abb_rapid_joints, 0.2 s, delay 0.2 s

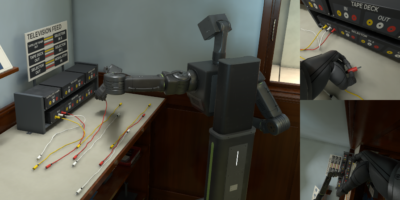R joints -49 10 7 126 131 -57 1, 244 -115 63, 2 86 50, 98 8 -18, 81, tips 13 -11 103, 18 89 104, 4 90 105, -10 90 102, -23 87 86. L joints 106 83 -112 110 -116 73 -36, 503 445 92, 53 -31 -79, 11 -90 43, 2, tips 15 -28 90, 16 -47 92, 6 -37 54, -8 -36 48, -18 -34 44. Torso joints 630. Base. Camera -1489 1172 892, 83 -43 -36, -45 -89 3
T_ROB_R: MoveAbsJ [-48.5,10.1,6.5,126.4,131.3,-57.1,1.0], vmax, fine, tool0;
T_ROB_R: g_MoveTo 80.6;
T_ROB_R: Set_thumb [12.6,-10.5,103.2];
T_ROB_R: Set_index [17.7,89.1,104.2];
T_ROB_R: Set_middle [3.9,90.0,105.4];
T_ROB_R: Set_ring [-10.5,90.2,102.1];
T_ROB_R: Set_little [-23.4,87.0,86.2];
T_ROB_L: MoveAbsJ [106.1,82.6,-111.7,109.6,-116.1,73.4,-35.7], vmax, fine, tool0;
T_ROB_L: g_MoveTo 1.6;
T_ROB_L: Set_thumb [14.6,-27.6,90.4];
T_ROB_L: Set_index [16.0,-46.5,91.6];
T_ROB_L: Set_middle [5.7,-37.1,54.4];
T_ROB_L: Set_ring [-8.2,-35.6,48.4];
T_ROB_L: Set_little [-18.1,-34.1,44.3];
Set_torso [630.3];
Set_base [0.0,0.0,0.0];

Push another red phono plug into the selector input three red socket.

T_ROB_R: MoveAbsJ [-48.5,10.1,6.6,126.4,131.3,-57.1,1.0], vmax, fine, tool0;
T_ROB_R: Set_thumb [12.5,-10.3,103.3];
T_ROB_R: Set_index [17.8,89.0,104.3];
T_ROB_R: Set_middle [3.3,89.6,105.3];
T_ROB_R: Set_ring [-10.6,89.9,102.2];
T_ROB_R: Set_little [-23.7,88.4,85.9];
T_ROB_L: MoveAbsJ [107.0,71.5,-114.4,95.2,-106.7,71.3,-20.1], vmax, fine, tool0;
T_ROB_L: g_MoveTo 0.0;
T_ROB_L: Set_thumb [15.3,-31.9,88.8];
T_ROB_L: Set_index [16.6,-42.5,89.6];
T_ROB_L: Set_middle [5.7,-37.2,54.3];
T_ROB_L: Set_ring [-8.2,-35.8,48.1];
T_ROB_L: Set_little [-17.8,-34.1,44.3];
